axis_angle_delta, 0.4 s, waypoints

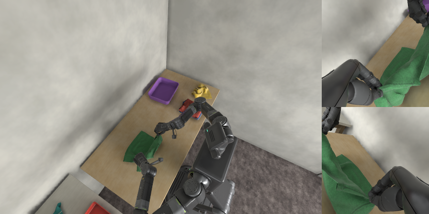R 403 -74 196, 19 9 -98, 89 40 21, 0, tips 14 42 124, 22 49 125, 4 51 126, -13 47 121, -28 49 109. L 403 163 196, 18 -9 -98, -88 43 -21, 0, tips 16 -38 126, 22 -52 126, 6 -51 127, -13 -47 122, -27 -49 109. Base. Camera 76 456 1383, 30 -52 -80, -87 -50 0

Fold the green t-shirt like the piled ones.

right position: 5.2 -0.9 5.2; rotation: 0.43 -0.88 -0.18 5.0; thumb: 0.5 3.2 -1.7; index: -0.3 -1.8 -0.9; middle: 0.1 -1.0 -0.5; ring: 0.0 0.0 0.0; little: 0.0 0.1 0.0
left position: 5.1 -0.1 5.1; rotation: -0.36 -0.84 0.39 5.6; thumb: 0.3 -3.7 -1.9; index: -0.3 2.1 -1.0; middle: -0.1 1.2 -0.7; ring: 0.0 -0.1 0.0; little: 0.0 0.0 0.0
base: 0.0 0.0 0.0
